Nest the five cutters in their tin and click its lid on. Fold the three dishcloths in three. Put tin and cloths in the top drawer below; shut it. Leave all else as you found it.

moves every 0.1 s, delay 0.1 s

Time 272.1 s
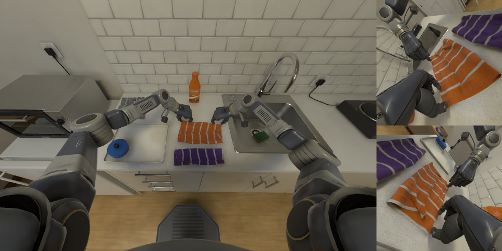C551 R545646375501597523400499507021t515522624i515572625m506543574r490540566l478539560e598592293 L495646379501597523400500506020t515478624i515428625m507457574r490460566l479461560e424581312 E500552

L501501501
hold
hold
hold
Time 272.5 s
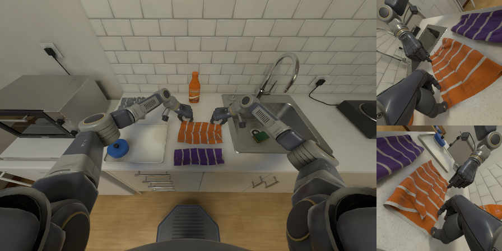C551 R544648376502598522401499510021t515522624i515572625m506543574r490540566l478539560e597593293 L496648381502598522401500510020t515478624i515428625m507457574r490460566l479461560e427581313 E500552

R500503498 L499503499
R500506498 L499507499
R500507498 L499508498
R500506497 L499506498
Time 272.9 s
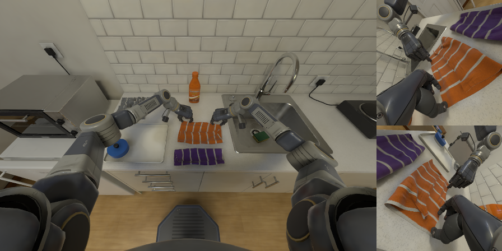C551 R544650375502598522401499510021t515522624i515572625m506543574r490540566l478539560e597593293 L496650381502598522401500510020t515478624i515428625m507457574r490460566l479461560e428582313 E500552

R500504497 L499504498
R500503498 L500503499
hold
R498500499 L500501498
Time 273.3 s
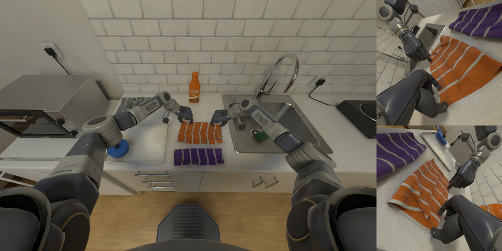C551 R544652375502598522401499510020t515522624i515572625m506543574r490540566l478539560e596595292 L496652381502597522401500510020t515478624i515429625m507457574r490460566l479461560e429583313 E500552

R497500500t500503500i500496500 L502501498
R496500500t501509499i501491499m500500498r500500498l501500498 L503501498
R496500500t502514497i502487497m500500497r500500497l501500497 L504501498
R496500499t501505499i500495499m500500497 L504501498
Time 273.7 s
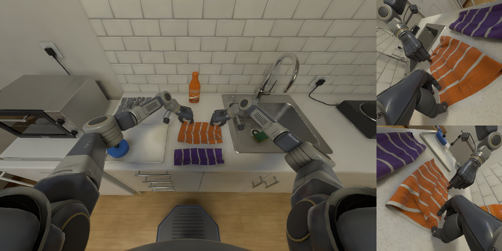C551 R543652375502598522401500510013t515527624i516566625m507543573r490540565l479539559e596595293 L497652381502597522401500510020t515478624i515430625m507457574r490460566l479461560e429584313 E500552

R496500499t500496501i499505501m500500497r500500497l500500497 L503501498i499499501
R496499499r500501498l500501498 L503501498
R497500499i499504501m500501500r500501500l500501500 Lt500499500i499498501
R499502499t500498501m500500502r500500502l500500502 L500502498
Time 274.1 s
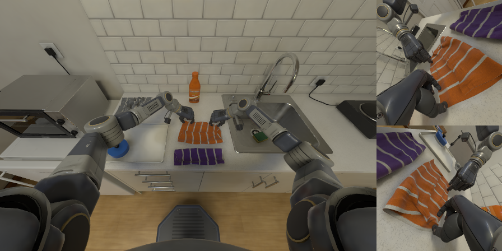C551 R542652375502597522401499510013t515527624i515567625m507543569r490541561l479540555e596595293 L499652381502597522401500510019t515478624i515430626m507457574r490460566l479461560e430584313 E500552

Rm500500503 L500503499i500497500
Rr500500502l500499502
R500502500 Li500497500
Li500497500
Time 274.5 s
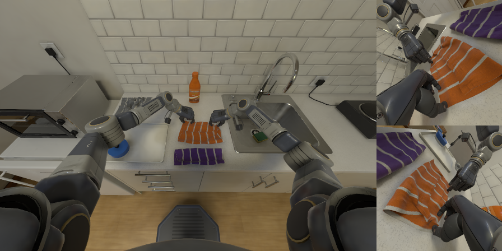C551 R542652376502597522401500510013t514527624i515567625m507543572r490540564l478539558e595595294 L499652381502597522400500510020t515477624i515430625m507457574r490460566l479461560e431584314 E500552

hold
Rt501504499i501496499 Lt500495500i500504500
Rt501510498i501489498m500500499r500500499l501501498
Rt502517495i503483495m500500497r500500497
Rt502517495i502484495l501501497 Lt501495500i501505500
Rt502512496i502489496m500500497r500500497 Li501505500
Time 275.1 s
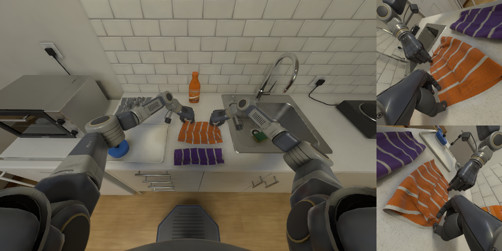C551 R542652376502597522401500510000t515536622i517557623m507543571r490541563l479540557e595595294 L499652381502597522400500510016t514475624i515431625m507457574r490460566l479461560e431584314 E500552

Rm500500497r500500497l500500498 Lt500495500i500505500
Rt501510497i501491497m500500497l500500498 Lt500494500i500506500
Rt501511497m500500497r500500497l500500498 Li500506500
Ri501490496m500500497l500501498 Lt501494500i501506500
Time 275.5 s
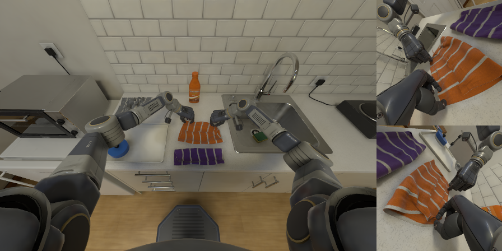C551 R542652376502597522401499510000t516539621i517554622m507543568r490541560l479540555e595595294 L499652381502597522401500510012t514472625i515435626m507457574r490460566l479461560e431584313 E500552

Rt502512496i502488496r499501498l500501498 L498503498t501494500i501507500
Rm500501498 Lt500494500i501508500
Rt502512496r500501499l500501499 Lt500494499i501508499
Rt501514495i502487495m500501499r500501499 Lt500494499i502510498
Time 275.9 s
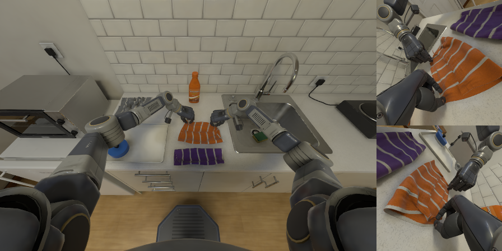C551 R541652375502598522401499510000t515539622i517554623m507544564r490541557l478541552e595595294 L499652381503597522401501510001t515464625i515440627m507457574r490460566l479461560e431584313 E500552

Rt502514495 Lt500495500i501510498
Rr500501499 Lt500496500i501504499
Rt502514495 Lt500495500
Lt500494500
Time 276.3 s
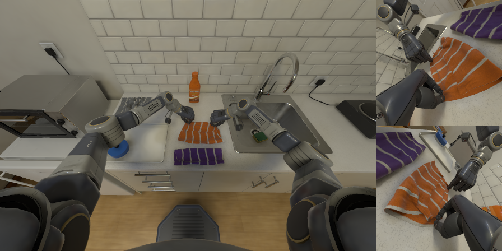C551 R541652375501597522401499510000t515539622i517554624m507545563r490542556l478542551e595595294 L499652381503597522401501510000t515459625i516444627m507457574r490460566l479461560e431584313 E500552

Ri503486494
Rt502515494 Lt500496498i501508498
Lt501487495i503517494m500500498r500500498l500500498
Lt502481492i504524491m500500497r500500497
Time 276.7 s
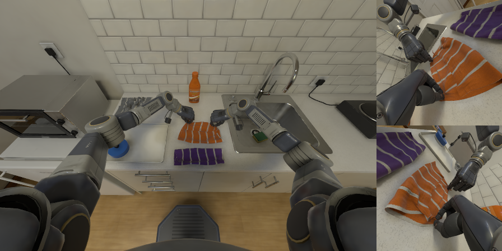C551 R541652376501597522401499510000t516540623i518554624m507545563r490543556l478542551e595595294 L499652381503597522401501510000t515456625i516444627m507456574r490460566l479461560e431584313 E500552

Lt503480492i505526490m500500497l501500497
Lm500500497r500500497
Lm500500497r500500497l501499498
Lm500500497l501500498
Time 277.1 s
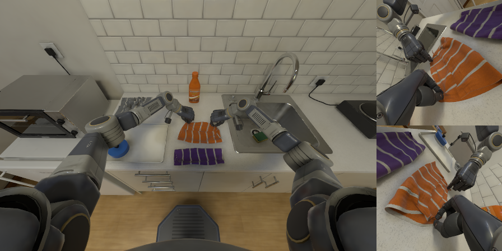C551 R541652376501597522401499510000t516540623i518554624m507545563r490543556l478542551e595595294 L499652381503597522401501510000t513455625i516447626m507456571r490460563l479461557e431584313 E500552

Lm500500497r500500497l500500498
Lm500500497l500500498
Lm500500497r500499497l500500498
Lm500500497l500499498
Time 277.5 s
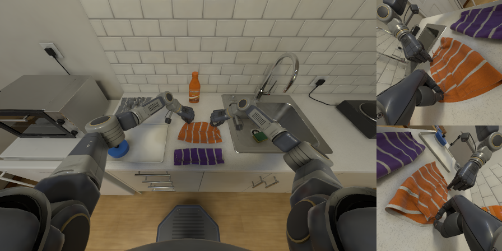C551 R541652376501597522401499510000t516540623i518554624m507545563r490543556l478542551e595595294 L499652381503597522401500510000t513456625i516447626m507456566r490460559l479460554e431584313 E500552

R500500498 L497501498r500499498l500499498
R500497498e502495503 L497498497m500499498
R500493498 L497494497r499499499l500499499
R500489497t500509497i499491497 L498490497
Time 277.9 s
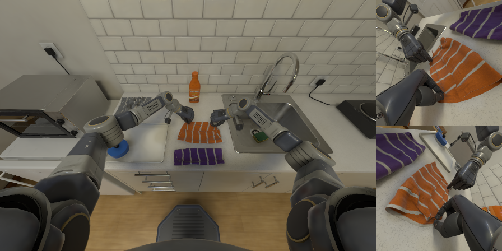C551 R542651375502598522401499510000t516540623i519554624m507545563r490543556l478542551e596594293 L499651380502598522401500510000t513456625i516448626m507455563r490459557l478459552e430583313 E500552

R499488495t500504499i499496499l500500499 L499488496r500499499e497492503
R499488496 L499488495r500498499
R499491497t501505499i501495499 L499490496
R499494498 L499493498
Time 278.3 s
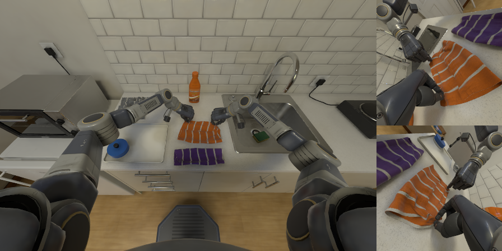C551 R541646374502597522401499510000t515539623i517554624m507545563r490543556l478542550e598592293 L498646379502597522401500510000t513456625i516448626m507455563r490457556l478458551e427581313 E500552

R499496499i500495498 Lt503494497i501508497m500501502r500501502l501501501
Rt501507498i501494498 Lm500501504r500502504l501501503
Lt503492497i502510497m500501505r500502504l501501503
Ri501494498 Lt503488495i503513495m500499499r500499499l500499499
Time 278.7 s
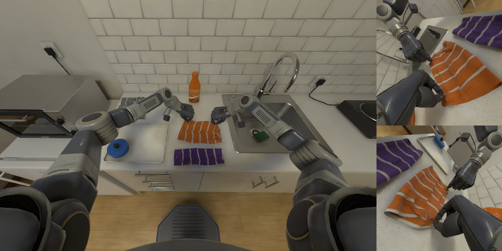C551 R541645374502597522401499510000t515539623i517554624m507545563r490543556l478542550e598592293 L498645379502598522401500510000t513457625i516447626m507456565r490458558l479459552e426580313 E500552

Lt502492497i502509497m500500497r500500498l500500498
R499500499 Lt501499498i500503498m500500499r500500499l500500499
R499501499 L499500499t501512500i498491501m500501505r500500503l501501504
R498502499 L499502500t501520500i498481500m500499507r500501504l501503505
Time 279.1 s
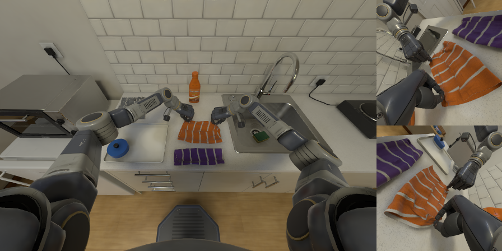C551 R541645374502598522401499510000t515539624i517554625m507545563r490543556l478542550e598592293 L498645379502598522401500510000t514458624i518448626m507456564r490458558l478459552e426580313 E500552

R498503500 L499502500t501520500i498481500m500500506r500503505l500501506
R498503500 L499502501t500512500m500500505r500502504
R498502500 L499502501r500501503
R498503500 L499503500
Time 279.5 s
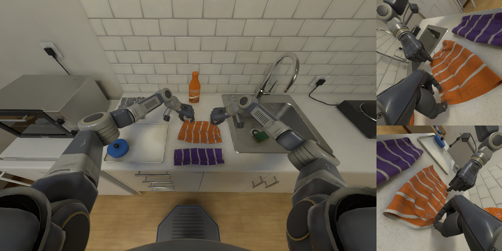C551 R540647374502598522401499510000t515539624i517554625m507545563r490543556l478542550e597592293 L498647380502598522401500510021t515478624i515428626m507456573r490461564l478461559e427580313 E500552

R498503500 L499502500r500499502
R498502500 L499501500t500499500
L500501500i500501500
hold
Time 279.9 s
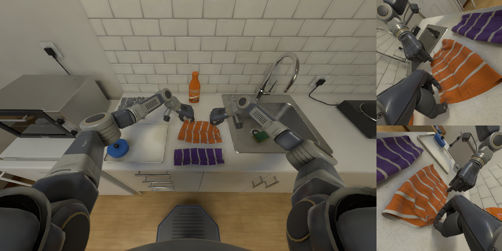C551 R540648375502598522401499510000t515539624i517554625m507545563r490543556l478542550e596593294 L498648381502598522401500510022t515479624i515427626m507456574r490460566l478461559e428581313 E500552

hold
hold
L499503498
L500507498
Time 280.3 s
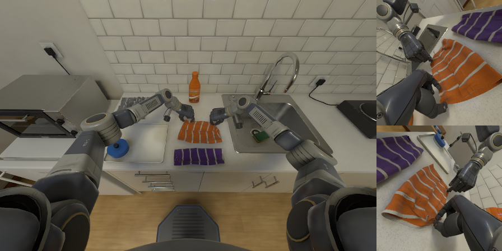C551 R540648375502598522401499510000t515539624i517554625m507545563r490543556l478542550e596593294 L498648381502598522401500510021t515478624i515428626m507456574r490460566l478460559e429581313 E500552

L500507498
L500506498
L501504498
L500503498
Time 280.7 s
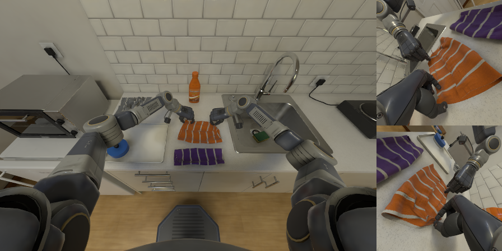C551 R540648375502598522401499510000t515539624i517554625m507545563r490543556l478542550e596593294 L498652381502598522401500510021t515478624i515429625m507456574r490460566l478460559e430583313 E500552

hold
hold
hold
L500502499t500496500i500505500
L501502499
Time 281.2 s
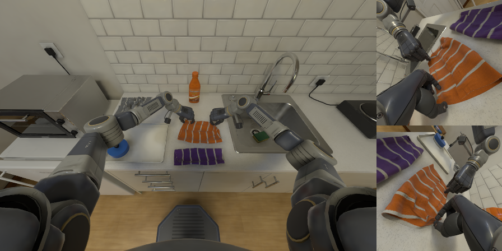C551 R540648375502598522401499510000t515539624i517554625m507545563r490543556l478542550e596593294 L499652381503597522401500510020t515478624i515429625m507456574r490460566l478460559e430583313 E500552

L501502499i500505500
L501502499t500497500i500505500
Lt500497500i500505500
L500502499t500497500i500505500
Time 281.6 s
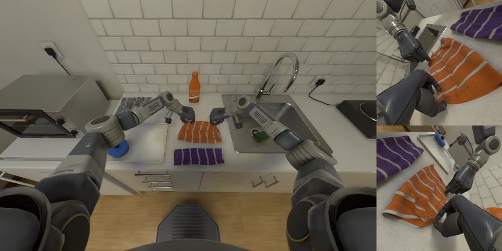C551 R540648375502598522401499510000t515539624i517554625m507545563r490543556l478542550e596593294 L500652381503598522401501510013t515474624i515435625m507456574r490460566l478460559e431583313 E500552

L500503499t501497500i501506500
L500503499t500496500i501506500
L499503499i501506500
L499503499t500496500i501507499
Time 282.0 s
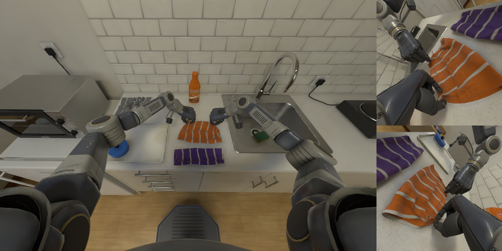C551 R540648375502598522401499510000t515539624i517554625m507545563r490543556l478542550e596593294 L501652381503597522401501510008t515470624i515439626m507456574r490460566l478460559e431584314 E500552

L499503499t500496500i501507499
L499503499t500496500i501507499
Lt500496500i501507499
Lt500496500i501507499
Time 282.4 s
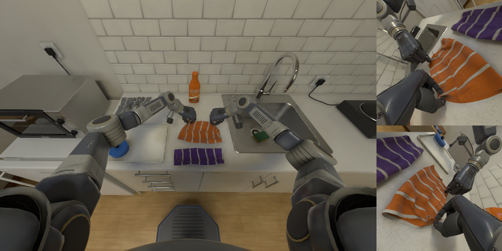C551 R540648375502598522401499510000t515539624i517554625m507545563r490543556l478542550e596593294 L502651381503597522401501510000t515466624i516444626m507456574r490460566l478460559e432583314 E500552

L497503498t500496500i501507499
Lt500496500i501507498
Lt500495500
Lt501495499i501506498
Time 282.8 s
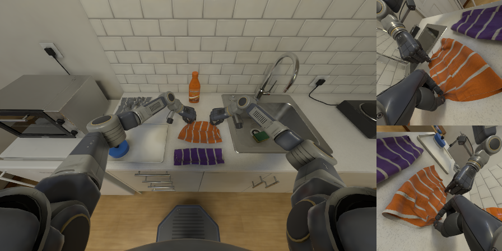C551 R540648375502598522401499510000t515539624i517554625m507545563r490543556l478542550e596593294 L501652381503597522401500510000t515463625i516448626m507456574r490460566l478460559e432583314 E500552

Lt502486495i503516494m500500498r500500498l501500498
Lt503478491i505524489m500500497r500500497
Lt503476490i504526488m500500497l501500497
Lt503475490i504526487m500500497r500500497
Lm500500497r500500497l500500498
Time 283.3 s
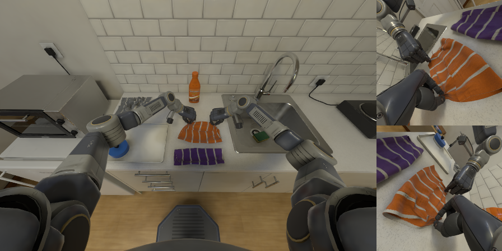C551 R540648375502598522401499510000t515539624i517554625m507545563r490543556l478542550e596593294 L501652381502597522401500510000t514462625i517448626m507456571r490460564l479460557e432583314 E500552

Lm500500497r500500497l500500498
R500499499 L498501499m500500497r500500497l500500498
R500497498 L497499499m500500497r500500497l500499498
R500495497501500499500 L495495497m500500497l500499498
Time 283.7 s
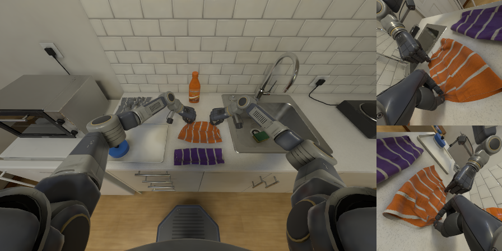C551 R540648375502598522401499510000t515539624i517554625m507545563r490543556l478542550e596593294 L501652381502597522401500510000t514462624i516448626m507456568r490460560l479460555e432583314 E500552

R500494495502500499500 L494490496501500500500t504477491i505526488m500500497r500499498l500499498
R500494494503500500500 L495488494502500500500t503483494i504519492l500499498e489493500
R500495494504499500500 L495490493503499500500t502488496i502515494m500499498r499499498e486493498
R500495494504499499500 L495491493504499500500r499499499l500499499
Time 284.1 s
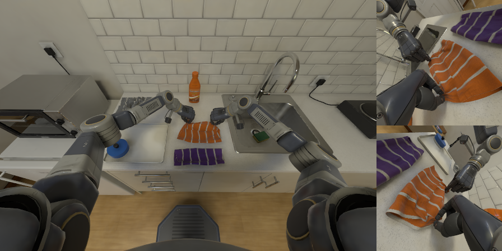C551 R540646373502597524401500510000t515539624i517554625m507545563r490543556l478542550e598593291 L500649379502597523401500510000t514462625i516448626m507456564r491460558l478459552e427582313 E500552

R500496495503499499500 L495491494504500500500r499499499
R500496495503500499500 L495491494504500500500r500498499
R500496495504500499500 L495492494504499500500
R500496495503499500500 L496494494504499499500
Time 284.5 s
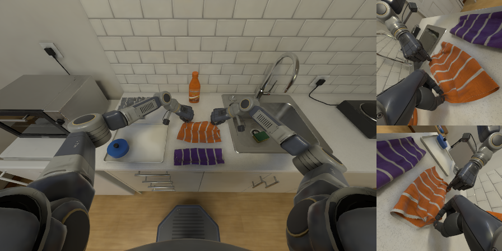C551 R541644372503595530400501509000t515539624i517554625m507545563r490543556l478542550e601594289 L497645377502596529400499509000t514462624i516447626m507455563r490458556l478458551e420580311 E500552

R500497496502499500500 L497495495503500499500
L498497496
L499499498
hold
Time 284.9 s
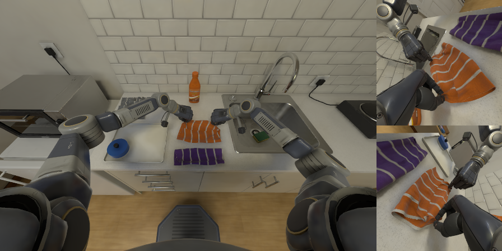C551 R541643371503594533400500508000t515539624i517554625m507545563r490543556l478542550e602594287 L496643376503594533400500509000t514462624i516447626m507455563r490457556l478458551e416579310 E500552

hold
hold
R500498496503500499500 L499498496503500500500
R499496493506500499500e506501492 L497496493506499500500
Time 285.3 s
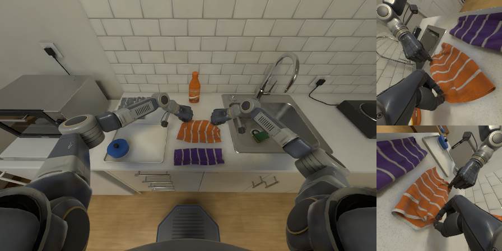C551 R541643371503594533400500508000t515539624i517554625m507545563r490543556l478542550e602594287 L496643376502594533400500509000t514462624i516447626m507455563r490457556l478458551e416580309 E500552

R497493488508500499500 L496492489509499500500
R496491485511500499500 L495490486511499499500e480493491
R496493483512499499500 L495492483512499499500e480493490
R496496482513499499500 L495496482513499499500t502487496i503516494e482494490
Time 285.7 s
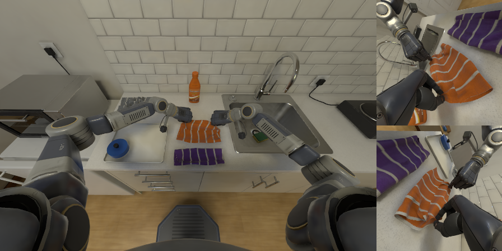C551 R540641368504590543400501508000t515539624i517554625m507545563r490543556l478542550e606596280 L495640373502590543400499508000t514462624i516447626m507455563r490457556l478458551e409577306 E500552

R497500481513499499500 L496500481513499499500t503488496i503515494e483496489
R497503480512499499500 L496504479512499499500
R497505479511499499500 L497506478512500499500t502488496
R498506479511499499500 L497508479512500500500
